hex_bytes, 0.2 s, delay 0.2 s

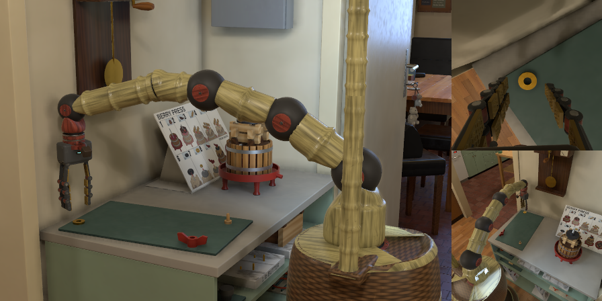R -437 637 1986, 0 100 1, 77 0 64, 56. Base. Camera 715, 0 24 97, 100 0 0

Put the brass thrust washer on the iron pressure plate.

800800800800800800942800800800
